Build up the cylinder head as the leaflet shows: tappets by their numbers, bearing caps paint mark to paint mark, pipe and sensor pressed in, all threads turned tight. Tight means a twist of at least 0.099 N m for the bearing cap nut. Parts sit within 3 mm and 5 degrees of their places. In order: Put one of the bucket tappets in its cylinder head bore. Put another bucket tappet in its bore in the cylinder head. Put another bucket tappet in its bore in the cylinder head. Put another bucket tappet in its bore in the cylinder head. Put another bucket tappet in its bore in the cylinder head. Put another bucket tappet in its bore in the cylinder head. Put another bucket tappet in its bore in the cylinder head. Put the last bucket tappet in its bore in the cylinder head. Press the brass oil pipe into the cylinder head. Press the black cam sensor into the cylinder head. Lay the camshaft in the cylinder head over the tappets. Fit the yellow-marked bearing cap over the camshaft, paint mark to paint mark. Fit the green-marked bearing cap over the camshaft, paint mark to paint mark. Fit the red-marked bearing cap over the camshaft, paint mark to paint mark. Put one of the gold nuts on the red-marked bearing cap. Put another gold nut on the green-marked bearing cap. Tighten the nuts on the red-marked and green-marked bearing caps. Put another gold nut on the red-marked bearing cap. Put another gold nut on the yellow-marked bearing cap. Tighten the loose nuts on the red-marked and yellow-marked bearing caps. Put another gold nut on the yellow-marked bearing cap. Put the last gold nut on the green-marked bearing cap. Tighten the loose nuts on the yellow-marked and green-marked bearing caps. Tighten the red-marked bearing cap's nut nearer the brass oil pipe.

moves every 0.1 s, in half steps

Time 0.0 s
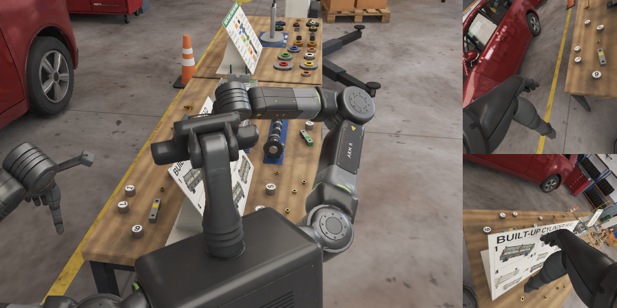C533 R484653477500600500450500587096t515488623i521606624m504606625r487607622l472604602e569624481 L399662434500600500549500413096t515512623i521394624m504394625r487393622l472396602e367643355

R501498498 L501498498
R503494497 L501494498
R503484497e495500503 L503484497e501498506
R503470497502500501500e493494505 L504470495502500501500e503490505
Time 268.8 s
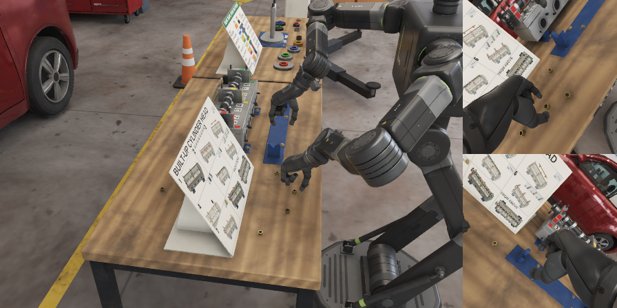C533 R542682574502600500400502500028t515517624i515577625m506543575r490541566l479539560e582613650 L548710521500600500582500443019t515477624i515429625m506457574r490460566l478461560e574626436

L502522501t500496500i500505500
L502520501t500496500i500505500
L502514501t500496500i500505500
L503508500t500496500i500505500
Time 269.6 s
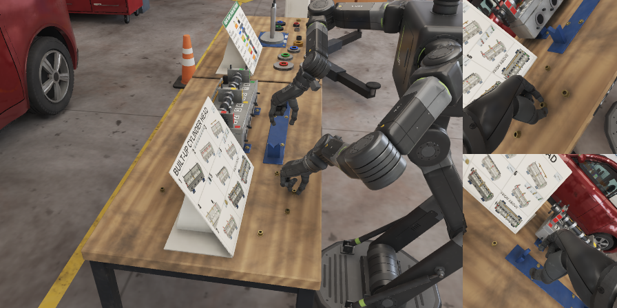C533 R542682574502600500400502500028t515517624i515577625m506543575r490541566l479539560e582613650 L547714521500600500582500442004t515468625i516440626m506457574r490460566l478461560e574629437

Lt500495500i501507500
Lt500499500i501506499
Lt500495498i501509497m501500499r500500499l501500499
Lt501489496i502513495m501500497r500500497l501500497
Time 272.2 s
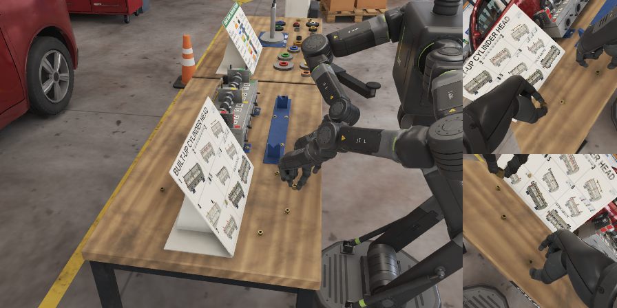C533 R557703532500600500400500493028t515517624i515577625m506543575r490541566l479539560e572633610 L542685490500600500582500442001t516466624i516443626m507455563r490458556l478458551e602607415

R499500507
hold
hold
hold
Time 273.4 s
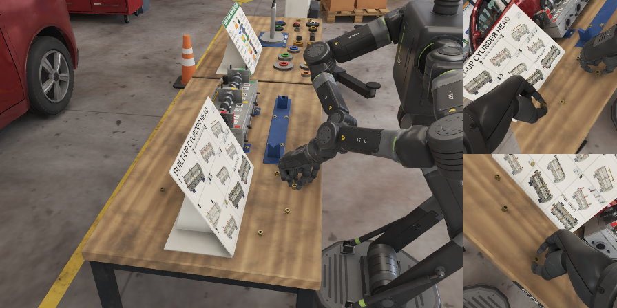C533 R557713533500600500400500494011t515528625i515566626m506543575r490541566l479539560e575640610 L542684490500600500582500442001t516466624i516443626m507455563r490458556l478458551e602606415

R500508503t500505500i500495500
Rt500505500i500495500
Rt500505500i500495500
Rt500505500i501494500
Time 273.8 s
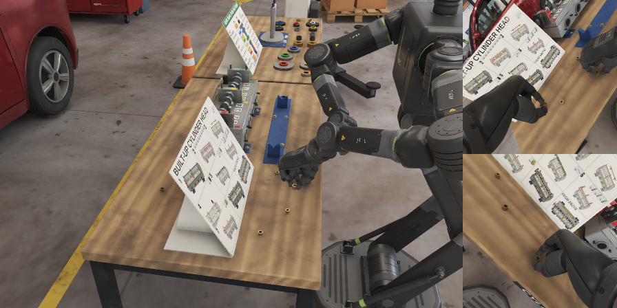C533 R557714533500600500400500494003t515534625i515560626m506543575r490541566l479539560e576642611 L542685490500600500582500442001t516466624i516443626m507455563r490458556l478458551e602607415

Rt500505500i501494500
Rt500504499i500496499m500500499
Rt501509496i501491496m500500497r500500498l500500498
Rt501514494i502486494r500500497l501500497
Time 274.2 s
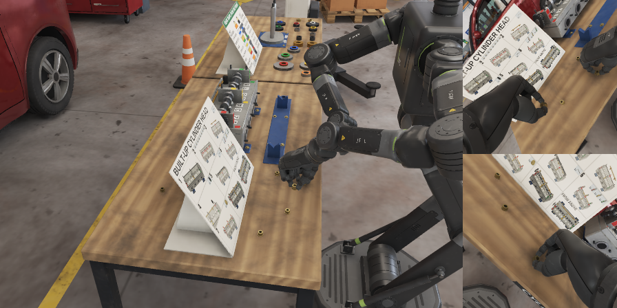C533 R557714533500600500400500494001t515535624i516558625m506543573r490541565l479539559e576642611 L542685490500600500582500442001t516466624i516443626m507455563r490458556l478458551e602607415

Rt501515495m500500497
Rm500500497r500500497l501501497
R502494501m500500497r500500497
R502488501t502514495i502486495m500500497l500500498
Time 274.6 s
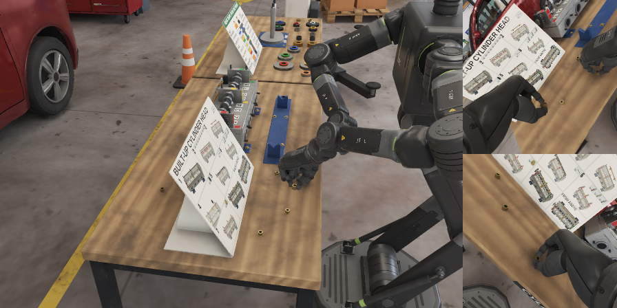C533 R557713533500600500400500494000t515535624i516558625m506544569r491541561l479540555e576642611 L542685490500600500582500442001t516466624i516443626m507455563r490458556l478458551e602607415

R500474503m500500497r499500497l500500498
R500456503
R500432500m500500497r500501497l500501498
R500416500e482458503
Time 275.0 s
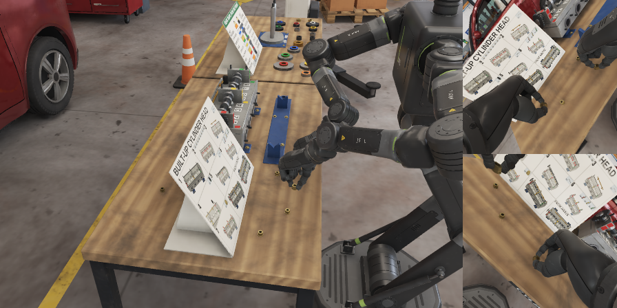C533 R557702533500600500400500494000t515536624i516558625m507544566r490541558l479541553e575638612 L542685490500600500582500442001t516466624i516443626m507455563r490458556l478458551e602607415

R502410501m500500497r500501498l500501498e480452502
R502414501e483456502
R500434503e489468501
R500454503m500501499r500501499l500501499e493478499
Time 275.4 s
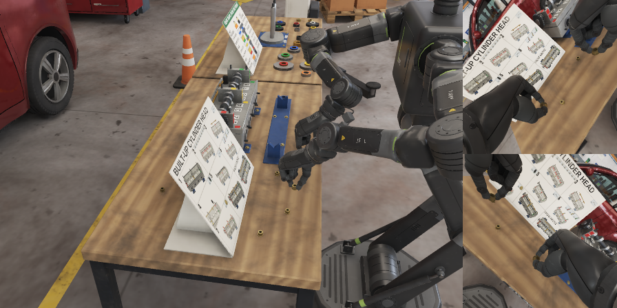C533 R557686533500600500400500494000t515536624i516558625m507544564r490541557l478541551e571629613 L542685490500600500582500442001t516466624i516443626m507455563r490458556l478458551e602606415

R502476501
hold
hold
hold
B503498500
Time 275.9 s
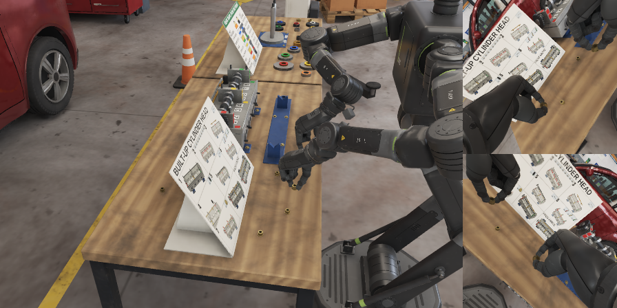C533 R557685533500600500400500494001t515536624i516558625m507545563r490542556l478542551e571628613 L542685490500600500582500442001t516466624i516443626m507455563r490458556l478458551e602606415

B511491501
B522482501
R494500511 B533474501
B541467501
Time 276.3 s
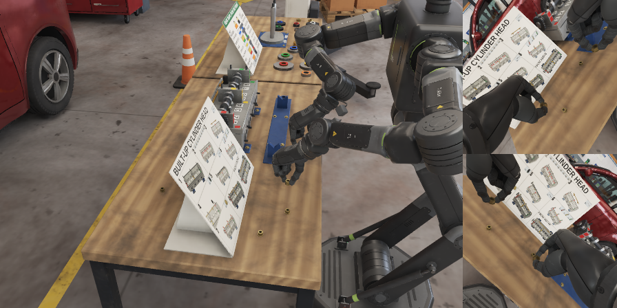C533 R550684540500600501400500494001t515536624i516558625m507545563r490542556l478542551e564628622 L536684497499600501582501443001t516466624i516443626m507455563r490458556l478458551e595606424

B545464502
B546464502
B542467502
R505498494500500500500 B535472502
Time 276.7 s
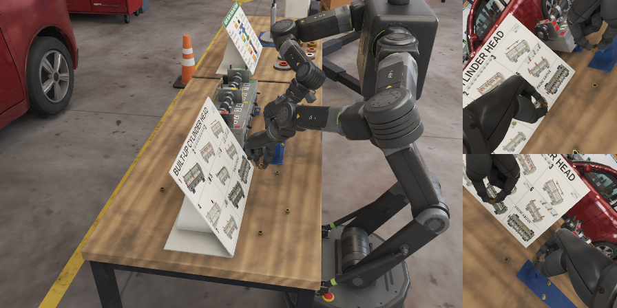C533 R532685560500600500400500493001t515536624i516558625m507545563r490542556l478542551e547628640 L518685517500600500582500443001t516466624i516443626m507455563r490458556l478458551e580606442

B526479501
B515488500
hold
hold
